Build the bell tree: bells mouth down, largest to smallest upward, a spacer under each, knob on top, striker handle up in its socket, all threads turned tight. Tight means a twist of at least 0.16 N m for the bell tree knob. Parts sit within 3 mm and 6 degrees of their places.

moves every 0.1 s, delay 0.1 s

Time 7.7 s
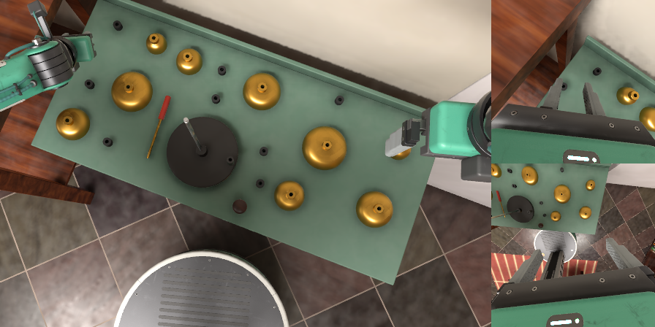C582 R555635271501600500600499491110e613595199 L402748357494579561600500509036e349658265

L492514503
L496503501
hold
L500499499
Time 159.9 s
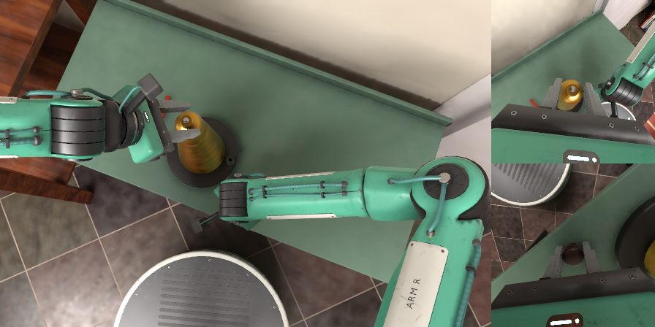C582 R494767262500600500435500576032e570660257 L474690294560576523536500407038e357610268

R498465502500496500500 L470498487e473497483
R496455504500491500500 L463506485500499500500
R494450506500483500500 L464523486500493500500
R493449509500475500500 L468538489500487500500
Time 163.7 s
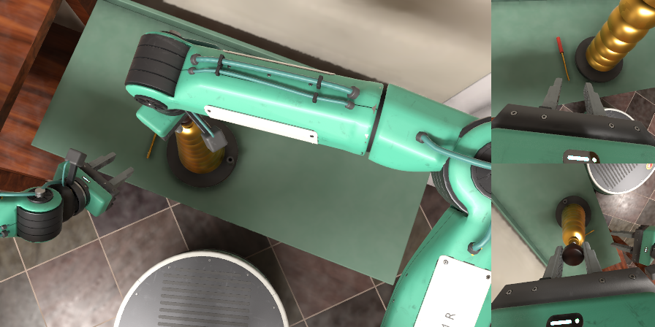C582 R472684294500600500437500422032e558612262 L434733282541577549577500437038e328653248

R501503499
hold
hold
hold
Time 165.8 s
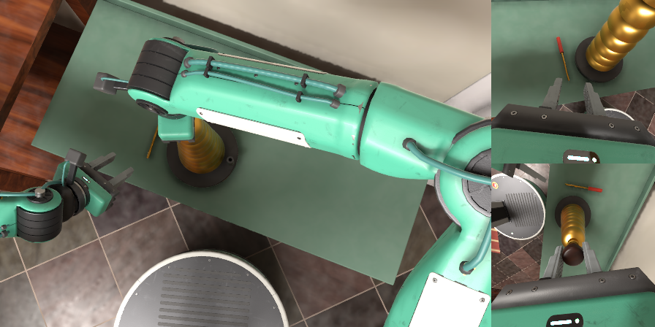C582 R472686294499600501506499600032e552597259 L434733282541577549577500437038e328653248

R502500499499557500500
R502500498499557500500e487485495
R502500498500557500500
R502500498500556500500e485483494
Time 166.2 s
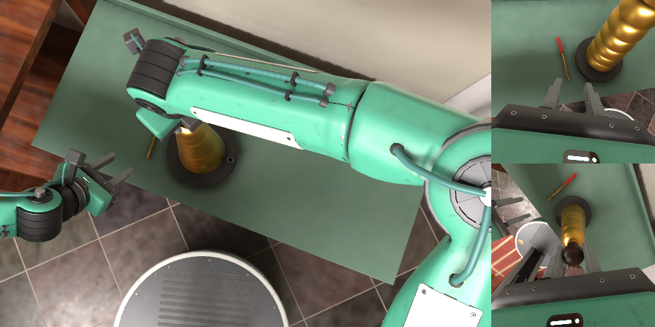C582 R472686294500600501577500564032e547590256 L434733282541577549577500437038e328653248

R502500498499555500500
R502500498499557500500e492493498
R502500498500557501500e498500500
R502499498500556501500e500502501
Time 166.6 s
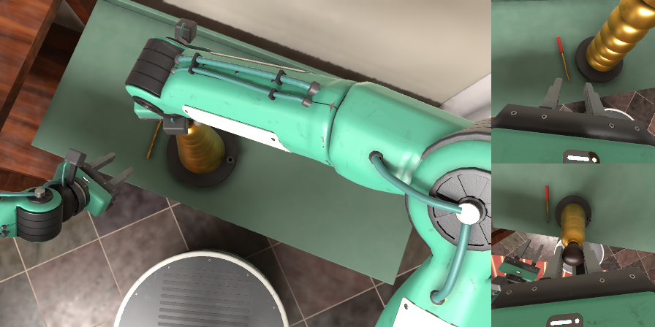C582 R472686294500600501599500488032e542584254 L434733282541577549577500437038e328652248

R502499498500556500500e501504502
R502499499500556500500e501504502
R502499499500556501500e498500500
R502499499500556501500
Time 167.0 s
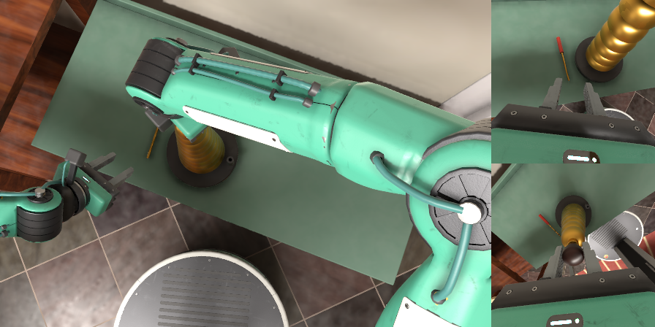C582 R472686294500600501560501420032e543584254 L434733282541577549577500437038e328653248

R501499499500552500500
R501499499500533500500
hold
R502499499500502500500
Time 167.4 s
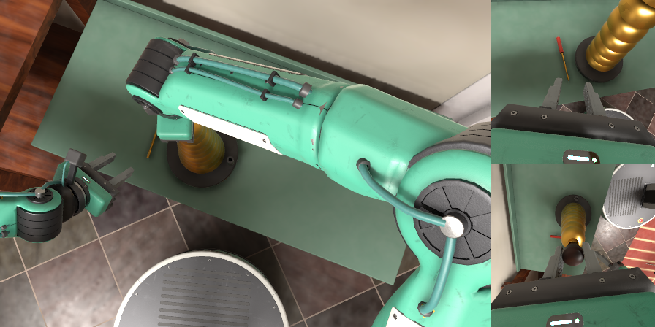C582 R472686294500600501496501400032e539581252 L434733282541577549577500437038e328653248

hold
R502499499500500500511
hold
hold
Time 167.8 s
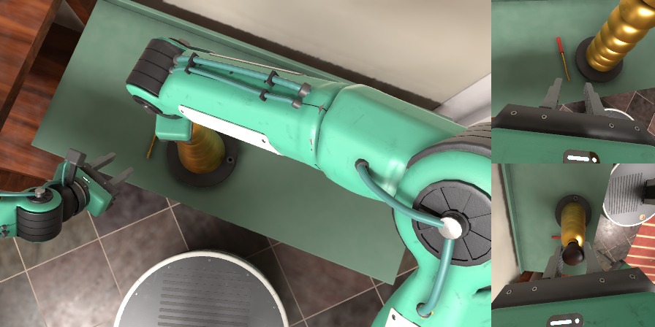C582 R472686294500600501494501400044e539580252 L434733282541577549577500437038e328653248

hold
R500499498500496500500
R500499498500478500500e505508505
R501500499500458500500
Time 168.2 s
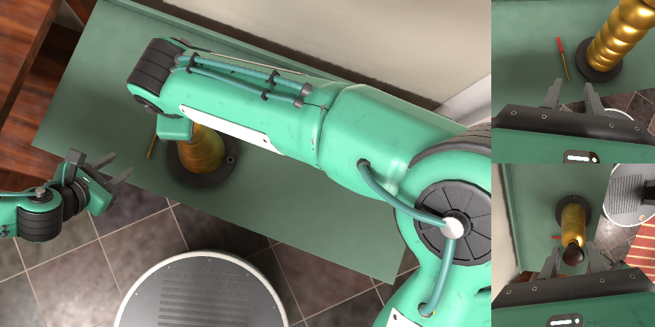C582 R472686294500600501496501400043e539581252 L434733282541577549577500437038e328653248

R502500499500447500500e516519509
R502500499501445500500
R500499499501445500500e513519508
R501499498500445500500
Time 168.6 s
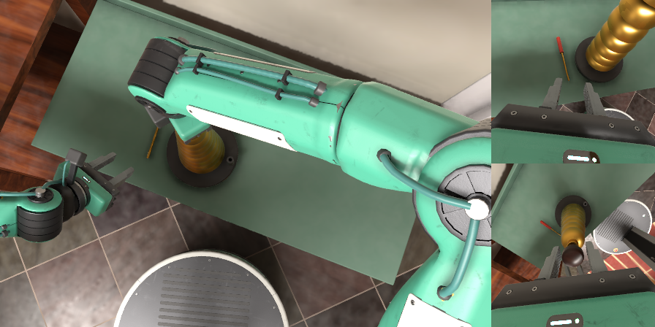C582 R472686294500600501561501421043e545587255 L434733282541577549577500437038e328653248

R501499498500446500500e511518507
R501499499500445500500
R501499499500444500500e508519507
R501500499500445500500
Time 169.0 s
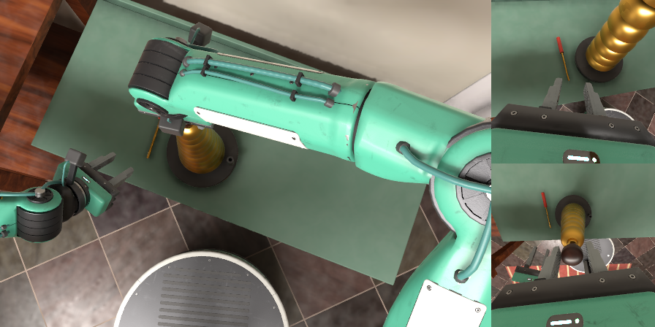C582 R472686294500600501599501488043e550594258 L434733282541577549577500437038e328653248

R501500499501446500500e506515505
R501500498501445500500
R501499498501445500500e505514504
R501499499500445500500
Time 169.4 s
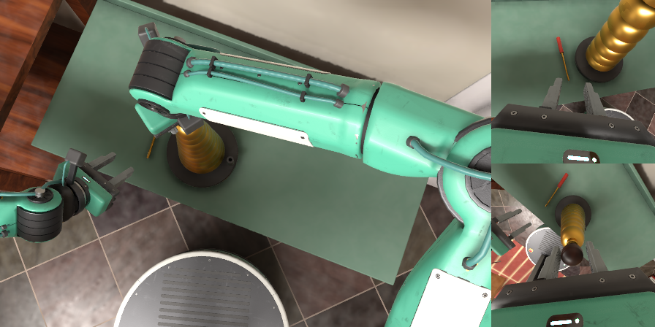C582 R472686294499600501577500563043e554601260 L434733282541577549577500437038e328652248

R501499499500444499500e504514504
R501500499501445500500
R501499499501445500500e503512503
R502499499500445500500
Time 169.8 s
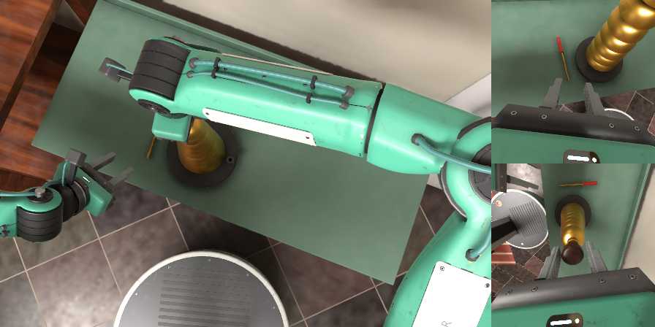C582 R472686294499600501508499600043e557607261 L434733282541577549577500437038e328652248

R501499499500445500500e501511503
R501500499500445500500
R500499499501445500500e502510502
R501500498501445500500
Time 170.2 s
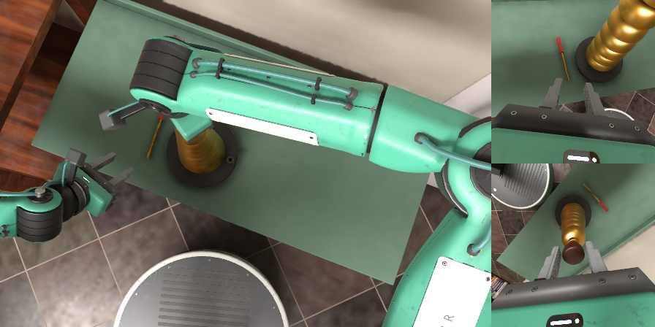C582 R472686294500600501434499575043e558611262 L434733282541577549577500437038e328652248

R501499498501444500500e501509502
R501499498500444500500
R501499499500445500500e501509502
R501500499500444500500
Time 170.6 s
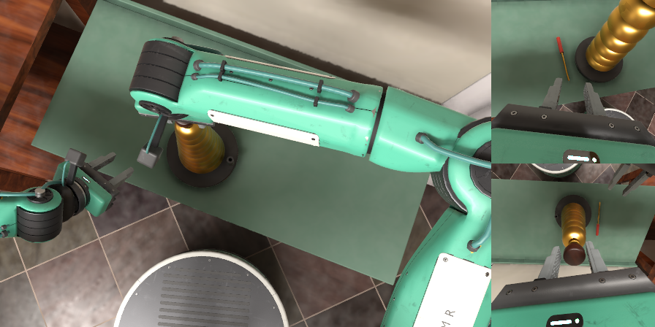C582 R472686294500600501400500505043e559615262 L434733282541577549577500437038e328652248

R501499499501444500500e501507501
R501499499501448500500
R501499499500467500500
hold
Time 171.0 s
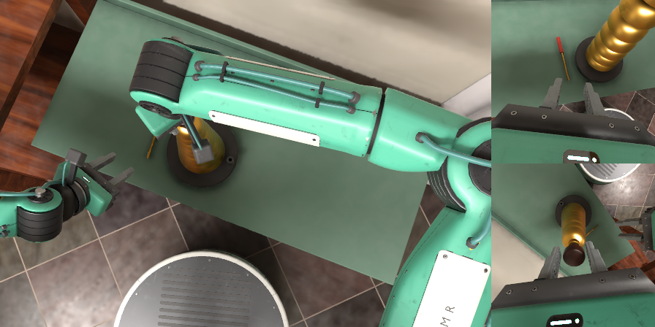C582 R472686294500600501426501433043e560618263 L434733282541577549577500437038e328653248

hold
hold
R501499499500500500484
hold
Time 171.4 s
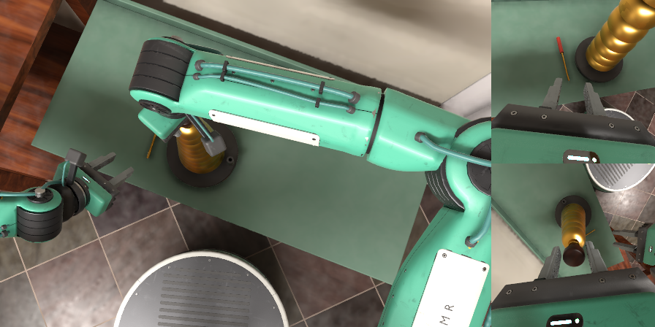C582 R472686294500600501434500425043e560619263 L434733282541577549577500437038e327653248

hold
hold
R502499499501512500500
R502499499501534500500e500495499
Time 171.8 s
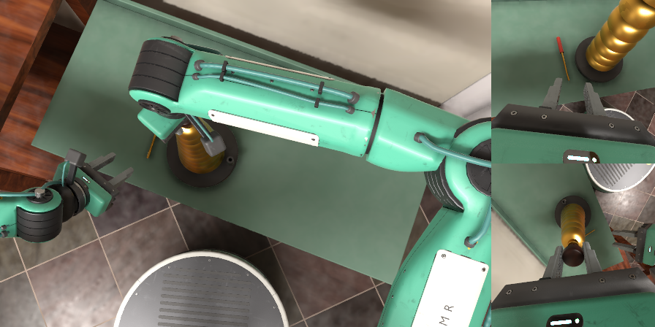C582 R472686294500600500433500426033e560619263 L434733282541577549577500437038e328653248

R502499499500550500500
R502499499500555500500e498492499
R502499500500555500500
R502499500500556500500e497491499
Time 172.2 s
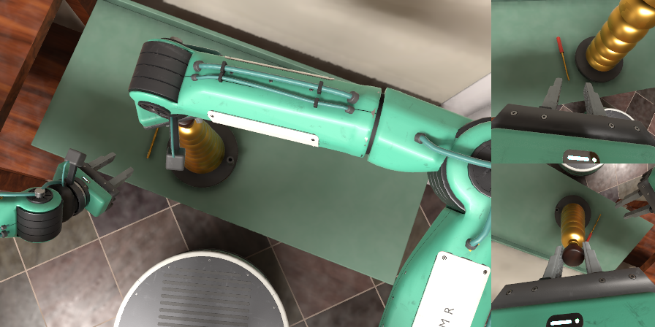C582 R472686294500600501401500485033e559617263 L434733282541577549577500437038e328653248

R502499500500557500500
R503499500500556500500e496490499
R503499500500556500500
R503499500500557500500e497489498
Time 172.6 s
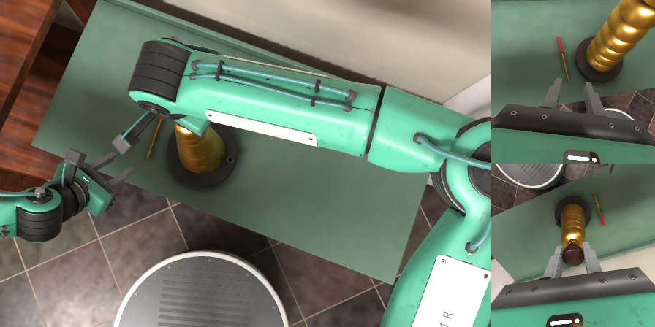C582 R472686294499600501420499560033e558613262 L434733282541577549577500437038e328653248

R503499499500557500500
R503499499500556500500e495489498
R503499499500556499500
R503499499500556499500e494488498
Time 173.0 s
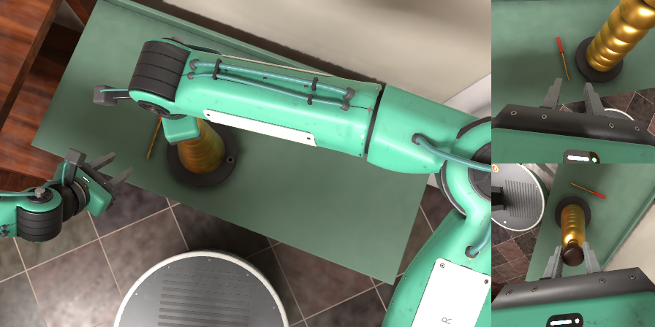C582 R472687294499600501488499599033e557608261 L434733282541577549577500437038e328653248

R503499499499557500500
R503499499499557500500e495489498
R503499498500556500500
R503499498500556500500e492486497
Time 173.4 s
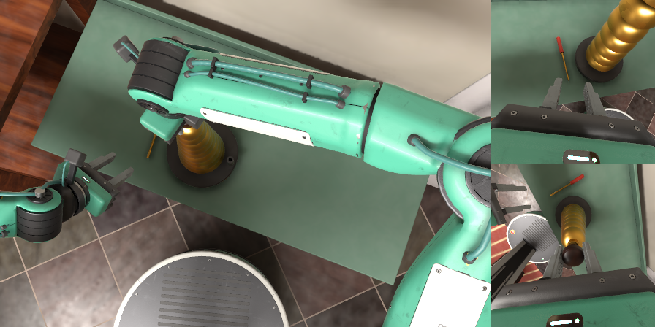C582 R472687294499600501563500577033e555604260 L434733282541577549577500437038e328653248

R503499498500556500500
R503499498499556500500e491487497
R503499498499555500500
R502499498500556500500e489484496
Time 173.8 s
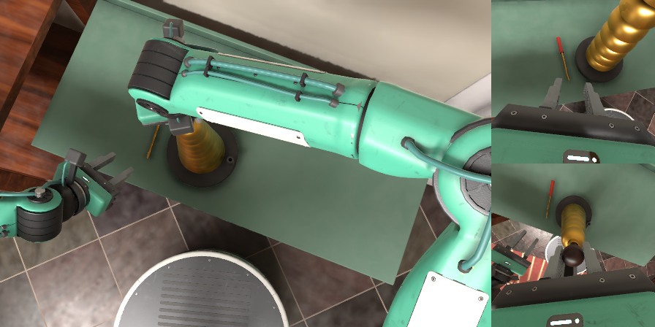C582 R472687294499600501600500508033e552598259 L434733282541577549577500437038e328653248

R502499498500556500500
R502499498500556500500e487483494
R502499498500557500500
R502499498500557500500e486482493
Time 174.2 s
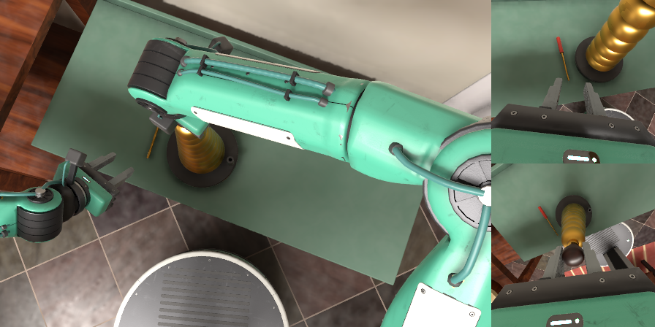C582 R472687294500600501576501435033e548591257 L434733282541577549577500437038e328653248

R501499498500556500500 L501499499
R501499498500555500500e482482493
R501498499500543500500
R501498499500522500500
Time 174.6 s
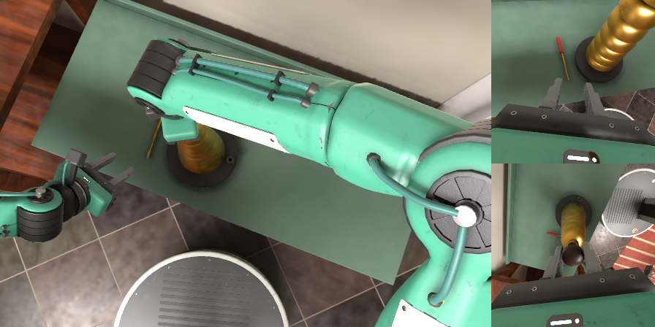C582 R472687294500600501506501400033e542583254 L434733282541577549577500437038e328653248

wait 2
R501498499500500500500
hold
R501498499500500500511
hold
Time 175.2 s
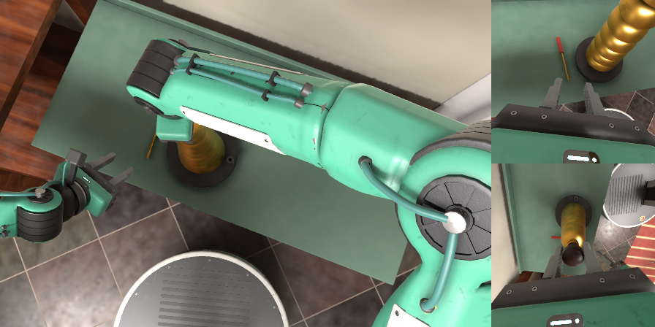C582 R472687294500600501495501400033e540581253 L434733282541577549577500437038e328653248

hold
hold
R501500498500488500500
R501500498500467500500e510513506
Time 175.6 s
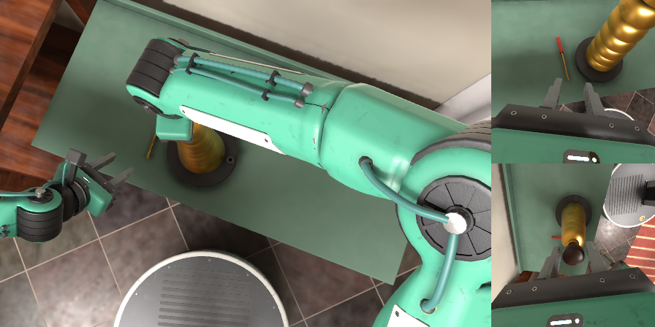C582 R472686294500600501495501400044e540581253 L434733282541577549577500437038e328653248

R502500499500451500500
R502500499500446500500e515520509
R501499499500445500500
R500499499500445500500e512519508
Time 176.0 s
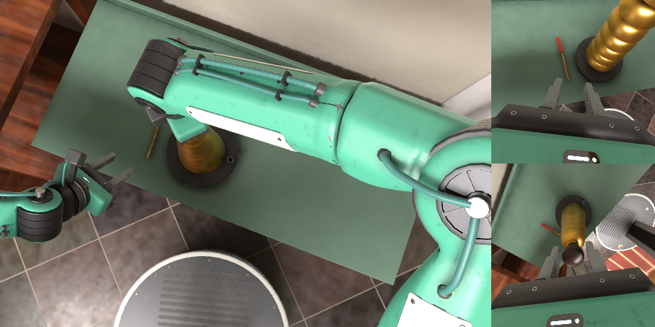C582 R472687294500600501553501415044e545587255 L434733282541577549577500437038e328653248

R501500499500445500500
R501500499501445500500e510518506
R501500498501444500500
R501499498500444500500e508516505
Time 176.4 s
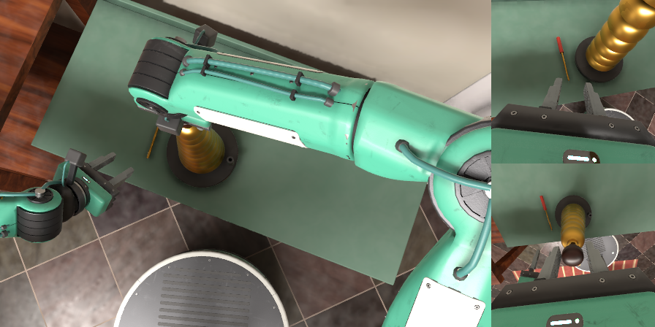C582 R472687294500600501598501479044e551595258 L434733282541577549577500437038e328653248

R501499499500445500500
R501499499500446500500e506515505
R501500498500445499500
R501499499501445500500e504514504
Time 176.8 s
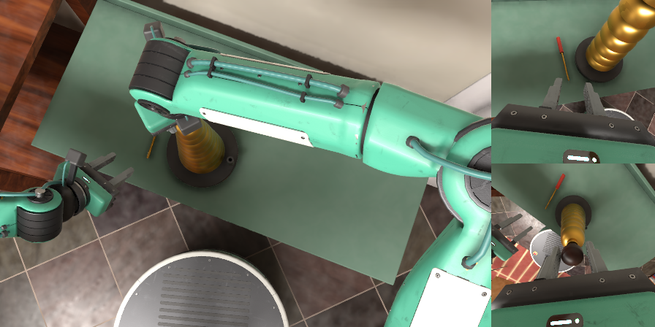C582 R472687294499600501583500556044e554601260 L434733282541577549577500437038e328653248

R501500499501444500500
R502499499500444500500e504513503
R501499498500445500500
R501499499500445500500e502512503
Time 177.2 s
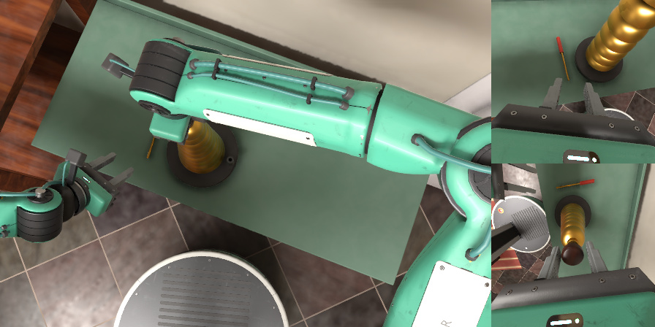C582 R472687294500600501517499599044e556607261 L434733282541577549577500437038e328653248

R501499498501445500500
R501499499501444500500e503510502
R501499499500445500500
R501500499500445500500e500511503
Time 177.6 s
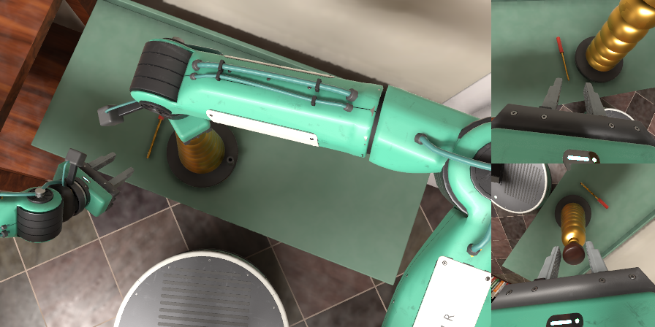C582 R472687294500600501441499580044e558611262 L434733282541577549577500437038e328653248

R501500499501444500500
R501499498501445500500e501509502
R501499498500444500500
R501499499500444500500e499508502
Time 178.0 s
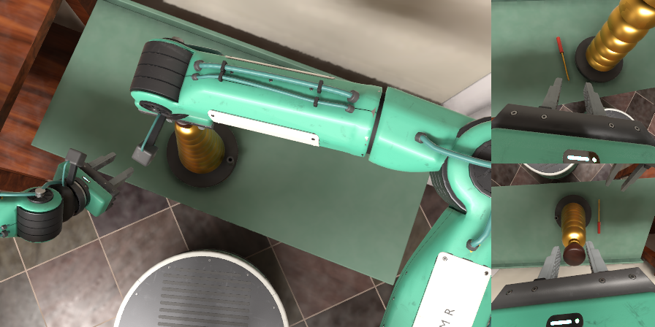C582 R472687294500600501401500514044e559615263 L434733282541577549577500437038e328653248

R501500499500445500500
R501499499501446500500e501507501
R501499499500457500500
R501499499500478500500
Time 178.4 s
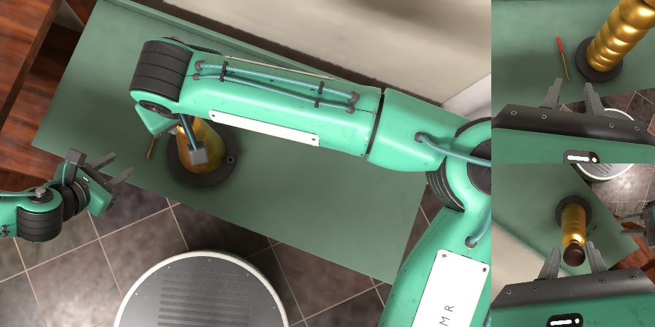C582 R472687294500600501422501438044e560618263 L434733282541577549577500437038e328653248

hold
hold
R501499498500500501484
hold
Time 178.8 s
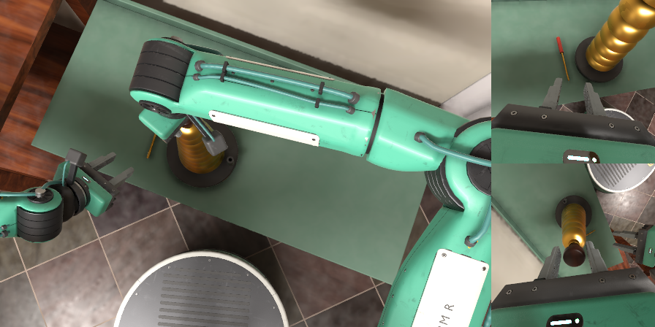C582 R472687294500600501435501424044e560619263 L434733282541577549577500437038e328653248

hold
hold
R501499500500504500500
R501499500500523500500
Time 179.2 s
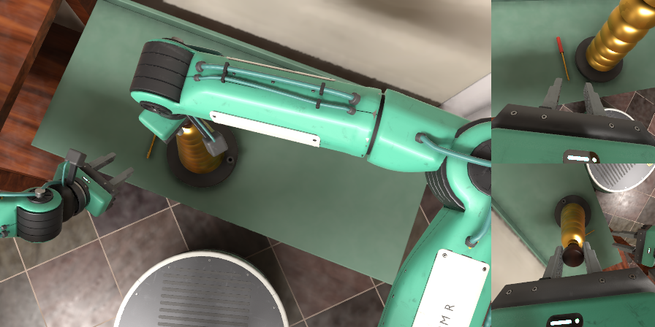C582 R472687294499600501435500424033e560619263 L434733282541577549577500437038e328653248

R501499500500543500500e497494500
R502499500500553500500
R502499500500557500500e497491499
R502499500500557500500
